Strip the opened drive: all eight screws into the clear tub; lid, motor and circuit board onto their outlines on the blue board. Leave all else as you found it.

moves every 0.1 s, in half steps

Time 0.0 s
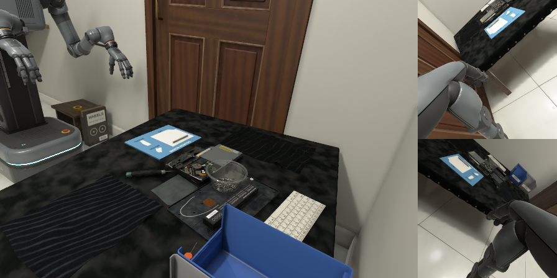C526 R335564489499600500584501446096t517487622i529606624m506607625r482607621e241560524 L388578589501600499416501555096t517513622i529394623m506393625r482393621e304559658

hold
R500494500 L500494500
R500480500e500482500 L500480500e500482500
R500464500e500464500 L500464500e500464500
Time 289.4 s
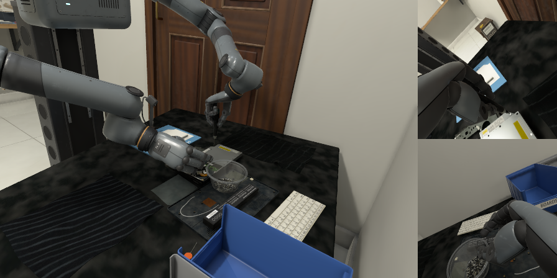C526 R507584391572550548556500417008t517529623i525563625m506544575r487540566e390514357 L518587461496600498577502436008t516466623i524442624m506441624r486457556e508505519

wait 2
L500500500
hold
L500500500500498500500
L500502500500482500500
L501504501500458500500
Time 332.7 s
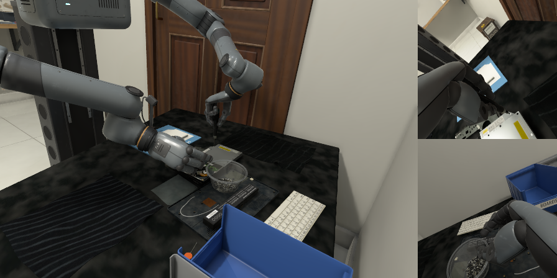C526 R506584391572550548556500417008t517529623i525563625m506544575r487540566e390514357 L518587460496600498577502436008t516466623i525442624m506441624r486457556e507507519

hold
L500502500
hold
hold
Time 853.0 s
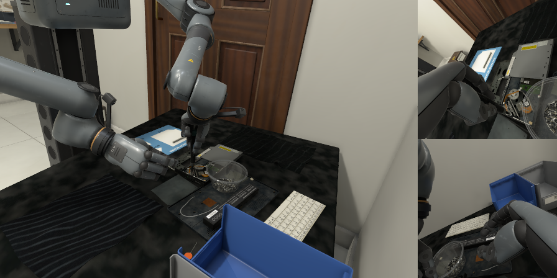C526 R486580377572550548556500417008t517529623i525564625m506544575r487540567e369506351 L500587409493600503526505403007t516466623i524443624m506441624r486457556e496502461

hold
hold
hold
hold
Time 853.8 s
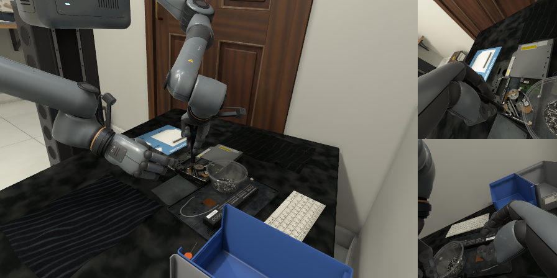C526 R486580377572550548556500417008t517529623i525564625m506544575r487540567e369506351 L500587409493600503526505403007t516466623i524443624m506441624r486457556e496502461

L499502501500458500500
L500502506500424500500
L500502506500396500500e532510553
L500502506500382500500
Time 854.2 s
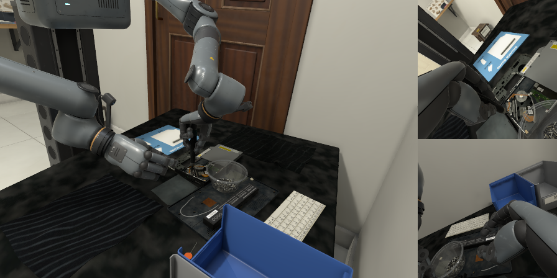C526 R486580376572550548556500417008t517529623i525564625m506544575r487540567e369506351 L500587409493600499571504429007t516466623i524443624m506441624r486457556e500504468

L497502506500382500500
L496502504500380500500e536520620
L494502503500382500500
L494502500500380500500
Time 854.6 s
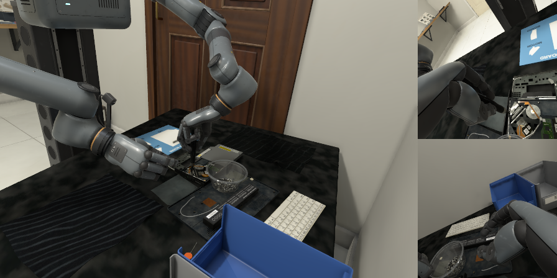C526 R486580377572550549556500417008t517529623i525564625m506544575r487540567e369506351 L499587410497600494599503510007t516466623i524443624m506441624r486457556e507507492

L493500499500382500500
L491500497500394500500e498500596
L493500496500404500500e491504575
L497500494497410500500t506465483e477522567
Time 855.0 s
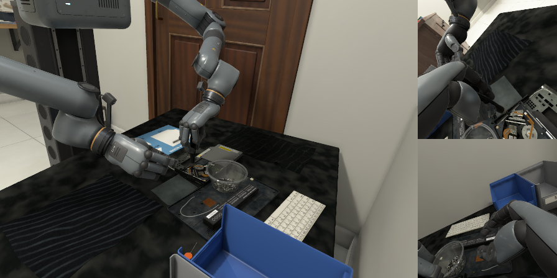C526 R486580377572550549556500417008t517529623i525564625m506544575r487540567e369506351 L498586409502600495562502578007t516466623i524443624m506441624r486457556e507509513

L501500499497412500500
L503500500499410499500e424580552
L503502500499406499500
L503500503497402497500
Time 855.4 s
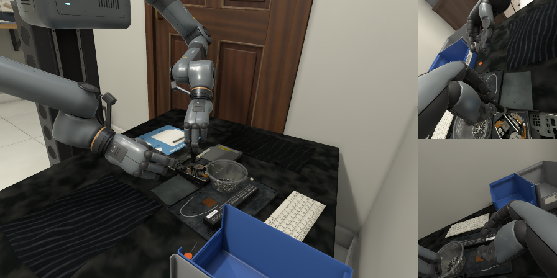C526 R486580377572550548556500417008t517529623i525564625m506544575r487540567e369506351 L498586408505600497499503600007t516466623i524443624m506441624r486457556e493524523

L499502499499392496500
L497502494501382496500
L497500494501380496500
L499500496501378496500e414538405
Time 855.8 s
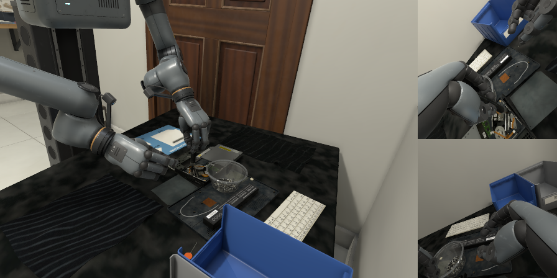C526 R486580377572550548556500417008t517529623i525564625m506544575r487540567e369506351 L498585408506600501425504566007t516466623i524443624m506441624r486457556e466542513

L501502496501380496500e474510398
L504498496501388496500e488498395
L504492499500414497500
L501486499501454499500
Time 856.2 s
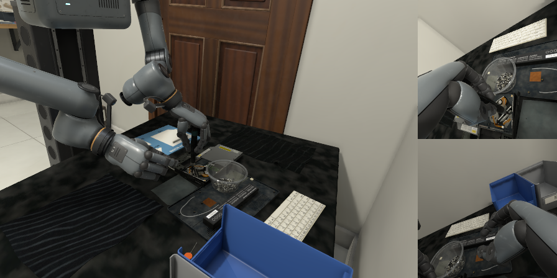C526 R486580376572550548556500417008t517529623i525564625m506544575r487540567e369506351 L499584407504600505400504494007t516466623i524443624m506441624r486457556e459543493

L500488503501522501500
L497494506500580503500
L497500509500606503500
L499498504500612503500
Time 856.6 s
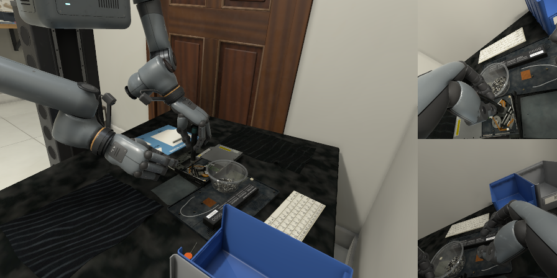C526 R486580377572550548556500417008t517529623i525564625m506544575r487540567e369506351 L498583408505600504407503536007t516466623i524443624m506441624r486457556e465542505

L500498503500612503500
L501498501497612503500e593444580
L503500503496612504500
L504498504496608504500
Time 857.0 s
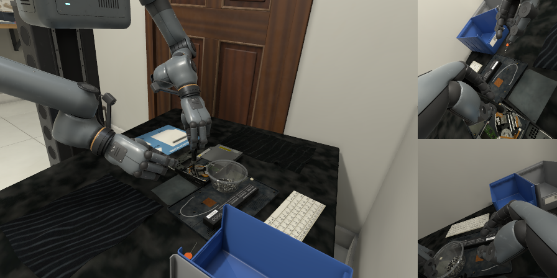C526 R486580377572550549556500417008t517529623i525564625m506544575r487540567e369506351 L498584408506600500464502593007t516466623i524443624m506441624r486457556e484531522

L503496503497598503500
L506496500497590503500
L501496499499584504500
L497496497499582504500
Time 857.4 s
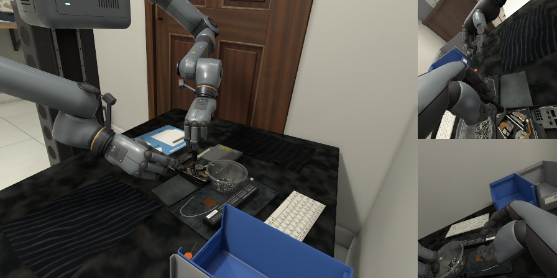C526 R486580377572550548556500417008t517529623i525564625m506544575r487540567e369506351 L498584409503600496532503595007t516466623i524443624m506441624r486457556e504511519

L494496497499584504500
L497496500499590504500
L500498503499594504500
L503498503497600506500
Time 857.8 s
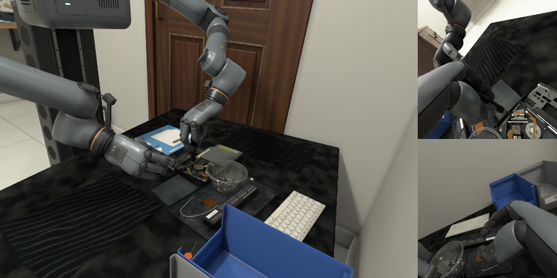C526 R486580377572550548556500417008t517529623i525564625m506544575r487540567e369506351 L498585409499600495583504556007t516466623i524443624m506441624r486457556e510504505

L504498501497608506500
L504498499497612503500
L504498499499610501500e475486380
L501498499499610501500e469476383
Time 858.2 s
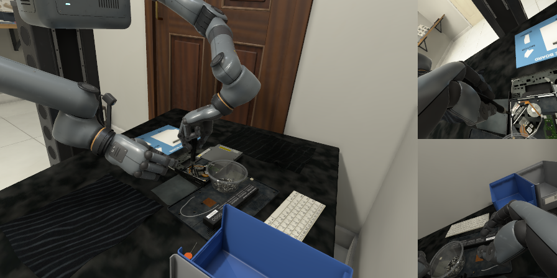C526 R486580376572550548556500417008t517529623i525564625m506544575r487540567e369506351 L499585410493600496597506478007t516466623i524443624m506441624r486457556e506504481

L503498497499610501500
L503498497499610499500e461484414
L500500497499610499500
L500502497499588499500
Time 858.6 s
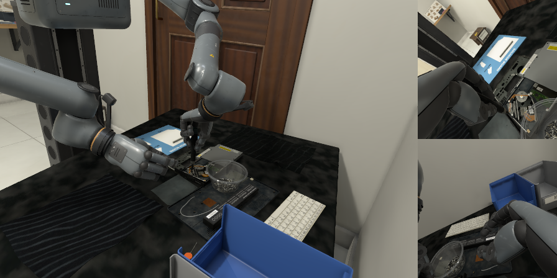C526 R486580376572550548556500417008t517529623i525564625m506544575r487540567e369506351 L500585409492600501551505414007t516466623i524443624m506441624r486457556e499500463

L497504497500558497500
L499504499500528497500
L500504500500510500500
L500504500500502500500
